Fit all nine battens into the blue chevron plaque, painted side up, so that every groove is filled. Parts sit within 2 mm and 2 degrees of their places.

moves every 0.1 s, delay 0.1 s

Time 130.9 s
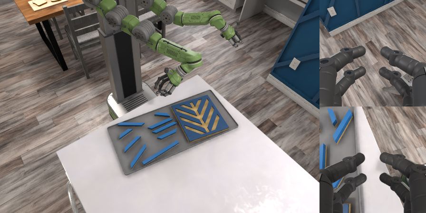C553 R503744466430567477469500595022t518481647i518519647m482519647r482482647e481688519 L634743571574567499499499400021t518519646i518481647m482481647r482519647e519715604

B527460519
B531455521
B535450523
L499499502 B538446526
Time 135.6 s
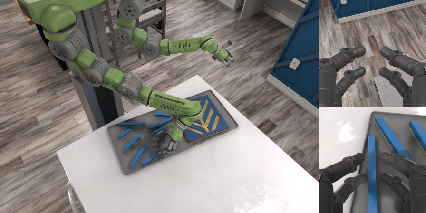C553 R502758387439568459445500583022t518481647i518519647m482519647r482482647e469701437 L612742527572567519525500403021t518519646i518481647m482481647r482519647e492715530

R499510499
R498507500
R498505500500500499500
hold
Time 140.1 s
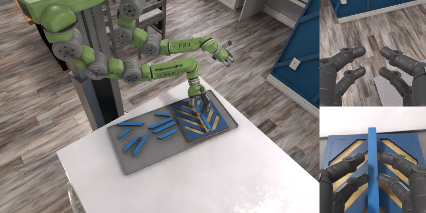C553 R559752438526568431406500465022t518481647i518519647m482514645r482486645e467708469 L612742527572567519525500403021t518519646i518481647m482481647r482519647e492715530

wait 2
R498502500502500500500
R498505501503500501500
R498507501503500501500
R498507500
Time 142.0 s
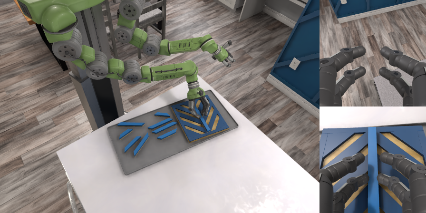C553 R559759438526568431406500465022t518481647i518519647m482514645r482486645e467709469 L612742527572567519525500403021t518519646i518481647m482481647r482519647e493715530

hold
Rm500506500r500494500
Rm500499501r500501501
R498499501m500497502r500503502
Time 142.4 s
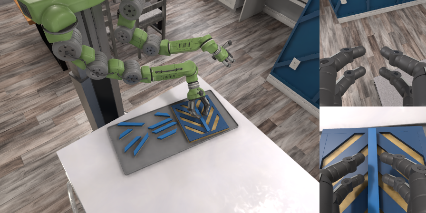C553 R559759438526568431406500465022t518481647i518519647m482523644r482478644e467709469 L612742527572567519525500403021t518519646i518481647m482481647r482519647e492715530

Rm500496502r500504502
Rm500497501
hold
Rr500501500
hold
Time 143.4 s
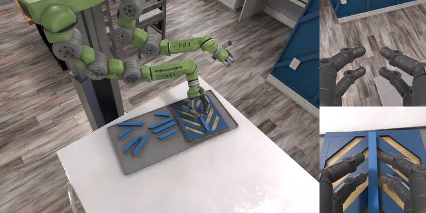C553 R558753437526568431406500465022t518481647i518519647m482518646r482482647e466709468 L613743527572567519525500403021t518519646i518481647m482481647r482519647e492715530

R480471472500503500500 L495499493500501500500
R471480460500504500500 L491499484
R465489452499505500500 L486500474500502500500
R463495449499505500500 L482501465500503500500
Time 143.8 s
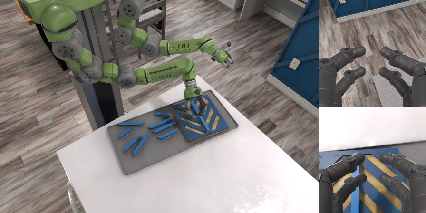C553 R548744423523568430405501470022t518481647i518519647m482518646r482482647e457713462 L609743521572567517524500403021t518519646i518481647m482481647r482519647e490715529

R463500449499505500500 L478502457500504500500
R464500450499506500500 L476503450500504500500
R464499451499506500500 L474503447500505501500
R464499451499505501500 L473504447500505501500
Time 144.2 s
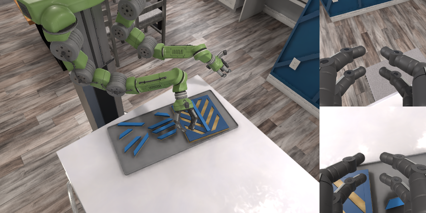C553 R534744405518568429403501476022t518481647i518519647m482518646r482482647e449718456 L601744504573567514519500402021t518519646i518481647m482481647r482519647e486716527

R462500451500505501500 L471503447499505500500
R461500452500505500500 L468503449499505500500
R459500454499505500500 L464503451500505501500
R458499455499505500500 L461503454500505501500
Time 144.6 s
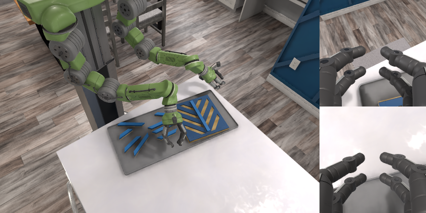C553 R519744385513568428402500482022t518481647i518519647m482518646r482482647e440721450 L589746483573567509512500401021t518519646i518481647m482481647r482519647e483717524

R457499456499505500500 L457503457500506501500
R457500458500505500500 L455504461500506501500
R455500459499505500500e490504495 L451504466500505501500e487497502
R454499460499505500500 L449503469499505501500
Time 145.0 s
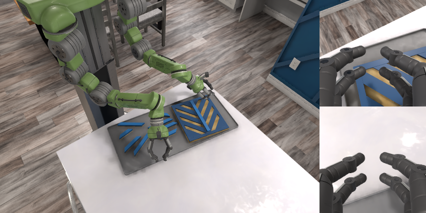C553 R498744365508568427401500490022t518481647i518519647m482518646r482482647e429725446 L568747464573568503504501400021t518519646i518481647m482481647r482519647e476717524

R453499461499505500500 L447503474499505501500
R452500463500505500500 L445504477500505501500
R452499464499505500500 L443504481500505501500
R451499464499504500500 L442504483500504501500
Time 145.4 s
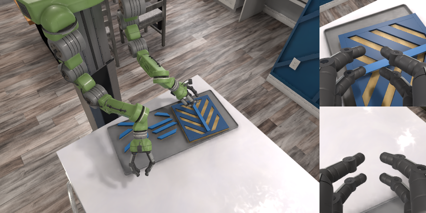C553 R478744349503568426400501496022t518481647i518519647m482518646r482482647e422726444 L545749454573569497496500400021t518519646i518481647m482481647r482519647e471717527

R451499464499504501500 L443503485500504501500
R451500465500505501500 L445503485500504501500
R452500466500505500500 L450505487500504501500
R453499466499504500500 L456507488500504501500
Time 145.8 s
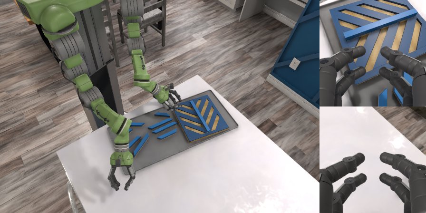C553 R457744334498568426400500503022t518481647i518519647m482518646r482482647e417727441 L522751448572569493491500400021t518519646i518481647m482481647r482519647e469716529

R457499469499504500500 L464510491
R462499473499504500500 L473513493500502501500
R468499478500503500500 L483514496
R474499482500502501500 L492513499
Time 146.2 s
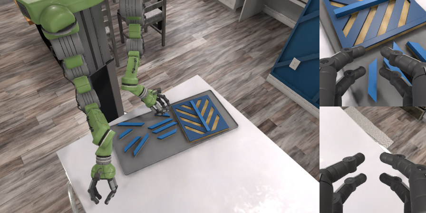C553 R441744323495568426400501507022t518481647i518519647m482518646r482482647e415726436 L510756445572569491487500401021t518519646i518481647m482481647r482519647e468717527

R481498487499502501500 L497508501
R487498492
R493499497
R497499500
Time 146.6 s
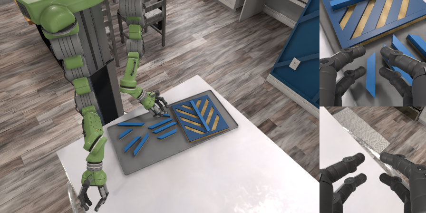C553 R435744318493567426400500509022t518481647i518519647m482518646r482482647e414726434 L509758445571569491487500401021t518519646i518481647m482481647r482519647e468718527

hold
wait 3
R501499502 L501499502
R502499503 L501500502
L501500502
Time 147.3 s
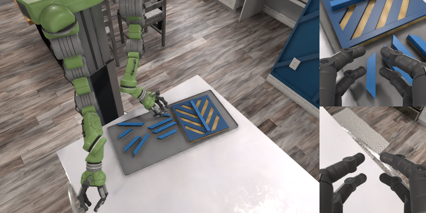C553 R435744318493567426400500509022t518481647i518519647m482518646r482482647e414726434 L509758445571570491487500401021t518519646i518481647m482481647r482519647e468718527

R500498503
hold
hold
R500499501 L499504502
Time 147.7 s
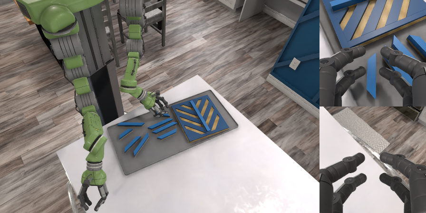C553 R435744319493567426400500509022t518481647i518519647m482518646r482482647e414726434 L509758445571570491487500401021t518519646i518481647m482481647r482519647e468718528

L499509503
L500511502
L500509501
L500507501
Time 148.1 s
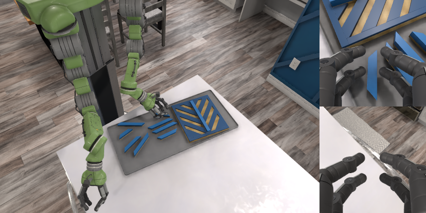C553 R435744319493567426400500509022t518481647i518519647m482518646r482482647e414726434 L509762445571569491487500401021t518519646i518481647m482481647r482519647e468719528

L499505502
L500503502
hold
hold
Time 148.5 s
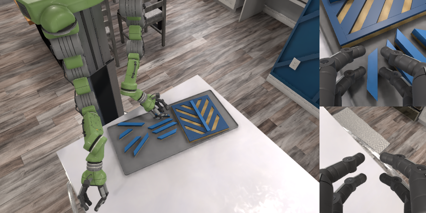C553 R435744319493567426400500509022t518481647i518519647m482518646r482482647e414726434 L509763445571569491487500401021t518519646i518481647m482481647r482519647e468720528

hold
Lm500516495r500484495
Lm500518493r500482493
Lm500518493r500483493
Lm500517492r500483492
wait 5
L499494501
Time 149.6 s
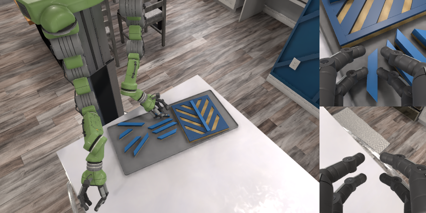C553 R435744319493567426400500509022t518481647i518519647m482518646r482482647e414726434 L509763445571570491487500401021t518519646i518481647m482486645r482514645e468720528

L500487501
L502478502500501500500
L507473504500502500500
L522475509500505499500
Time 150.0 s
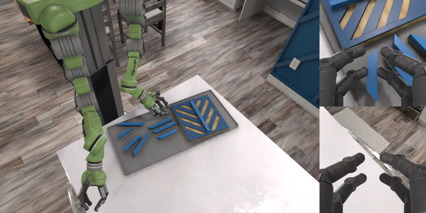C553 R435744319493567426400500509022t518481647i518519647m482518646r482482647e414726434 L510757445571570490486500401021t518519646i518481647m482486645r482514645e468718528

R500499502 L536481514500508499500
L545489517500511500500
L547495518500512500500
L543499517500511499500
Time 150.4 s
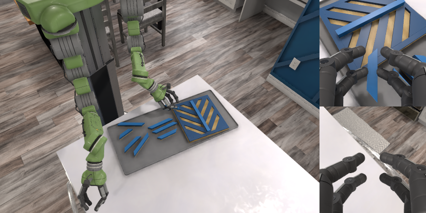C553 R435744319493567426400500509022t518481647i518519647m482518646r482482647e414726434 L528750451569570480472500404021t518519646i518481647m482486645r482514645e468717538

L537500514499509499500
L531501512499508499500
L526503510500506499500
L519504507500504500500
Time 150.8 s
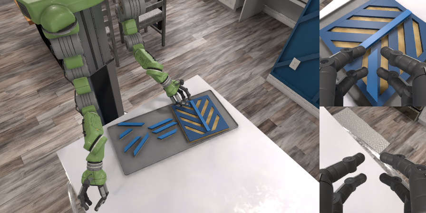C553 R435744319493567426400500509022t518481647i518519647m482518646r482482647e414726434 L541751455566569472461500408021t518519646i518481647m482486645r482514645e465718541

Re500501500 L512505505500503500500e498498500
L505503504
hold
hold
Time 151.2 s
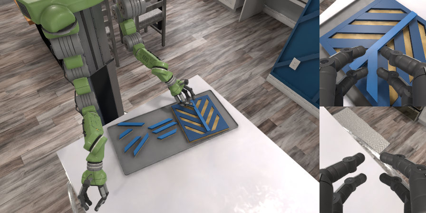C553 R435744319493567426400500509022t518481647i518519647m482518646r482482647e414726434 L545752456566569470458500409021t518519646i518481647m482486645r482514645e465718541

hold
L500500501
hold
L500502501
L500505500
L500508500
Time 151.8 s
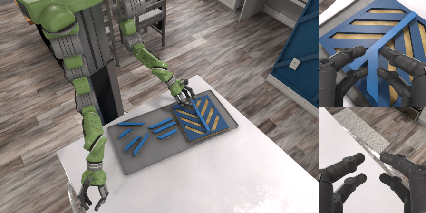C553 R435744319493567426400500509022t518481647i518519647m482518646r482482647e414726434 L545753456566569470459500409021t518519646i518481647m482486645r482514645e465718541

L501509500
L501508500
L501506500
L500504501
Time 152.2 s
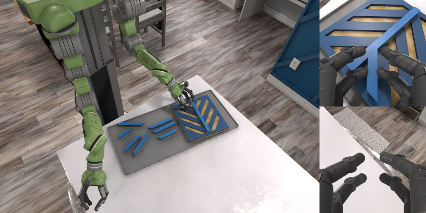C553 R435744319493567426400500509022t518481647i518519647m482518646r482482647e414726434 L545757455566569470459500409021t518519646i518481647m482486645r482514645e465719540

L500503501
L500503501
L500504501
L499503501
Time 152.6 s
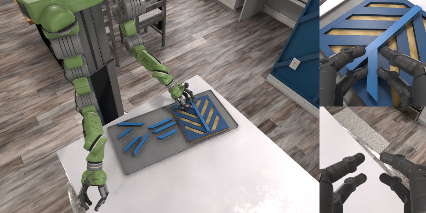C553 R435744319493567426400500509022t518481647i518519647m482518646r482482647e414726434 L546759455566569470459500409021t518519646i518481647m482486645r482514645e465720540

L499501501
hold
hold
Lm500492500r500508500
Lm500490499r500509499
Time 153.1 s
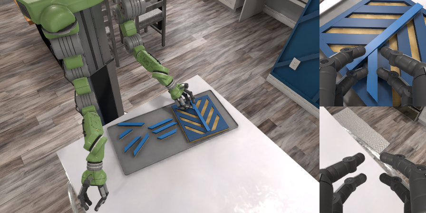C553 R435744319493567426400500509022t518481647i518519647m482518646r482482647e414726434 L546759455566569470459500409021t518519646i518481647m482486645r482514645e465720540

hold
Lm500494500r500506500
Lm500501501r500499501
Lm500504502r500497502
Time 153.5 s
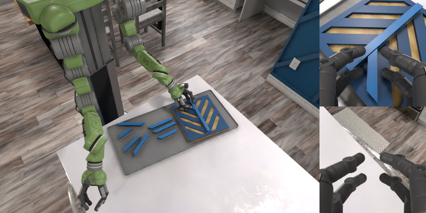C553 R435744319493567426400500509022t518481647i518519647m482518646r482482647e414726434 L546759455566569470459500409021t518519646i518481647m482477645r482522645e465720540

Lm500505502r500496502
Lr500497501
hold
hold
L499491501
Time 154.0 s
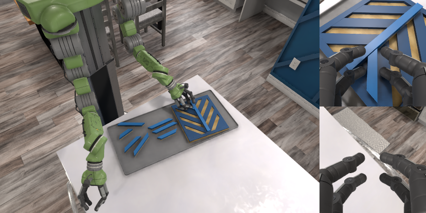C553 R435744319493567426400500509022t518481647i518519647m482518646r482482647e414726434 L546759455566569470459500409021t518519646i518481647m482482647r482518646e465720540

L497483499500498500500
L486481492500491500500
L475484483500483500500
L464490475500476500500
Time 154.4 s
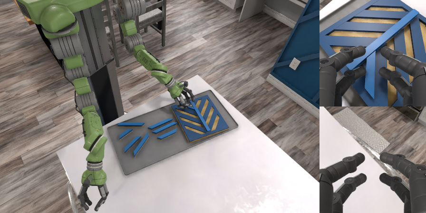C553 R435744319493567426400500509022t518481647i518519647m482518646r482482647e414726434 L542753453568569476466500406021t518519646i518481647m482482647r482518646e468718536

L458494470500471500500
L454498468500469500500
L454499468500469500500
L457501471500472500500
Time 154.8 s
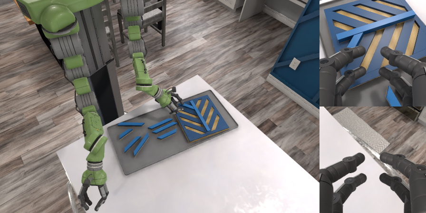C553 R435744319493567426400500509022t518481647i518519647m482518646r482482647e414726434 L527752444572569500500500400021t518519646i518481647m482482647r482518646e471716519

L461502475500475501500
L468506480500479501500
L476509485499483501500
L485513491499489501500
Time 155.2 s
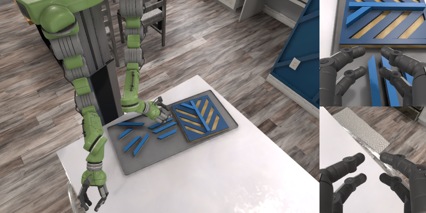C553 R435744319493567426400500509022t518481647i518519647m482518646r482482647e414726434 L509754433567568529539500408021t518519646i518481647m482482647r482518646e468707491

L493512497499495501500
L497508500
hold
L500500502500500500500
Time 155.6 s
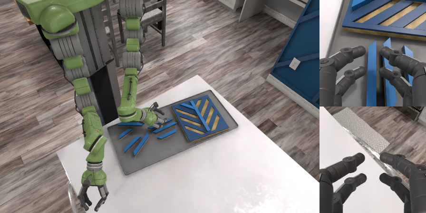C553 R435744319493567426400500509022t518481647i518519647m482518646r482482647e414726434 L506758431564569533546500411021t518519646i518481647m482482647r482518646e468707487

L500500502
hold
hold
L500504502
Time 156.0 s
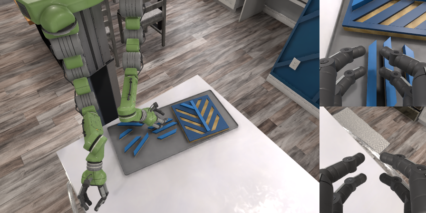C553 R435744319493567426400500509022t518481647i518519647m482518646r482482647e414726434 L506758431565569533546500411021t518519646i518481647m482482647r482518646e468707487

L500509503
L500509503
L499506502
L499503502
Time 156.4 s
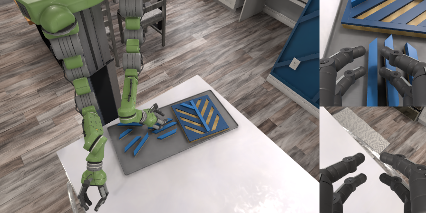C553 R435744319493567426400500509022t518481647i518519647m482518646r482482647e414726434 L506761431565569533546500411021t518519646i518481647m482482647r482518646e468709487

L498502503
L498501505
L498501505
L498501505
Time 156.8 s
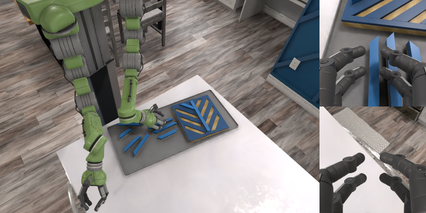C553 R435744319493567426400500509022t518481647i518519647m482518646r482482647e414726434 L506762432565569533546500411021t518519646i518481647m482482647r482518646e467709488

L498502505
L498502505
L498501504
L499500503
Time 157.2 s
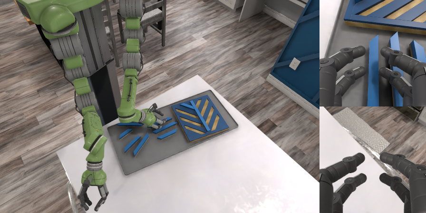C553 R435744319493567426400500509022t518481647i518519647m482518646r482482647e414726434 L505763433565569533546500411021t518519646i518481647m482482647r482518646e467710489

hold
hold
hold
Lm500516494r500485495
Lm500518493r500482493
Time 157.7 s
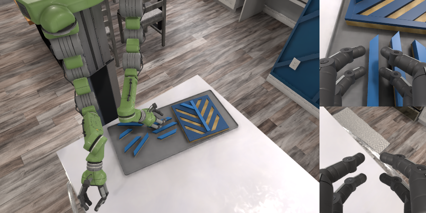C553 R435744319493567426400500509022t518481647i518519647m482518646r482482647e414726434 L505763434565569533546500411021t518519646i518481647m482484646r482516646e467710490

Lm500517492r500483492
Lm500517492r500483492
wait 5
L499493502
L500486502
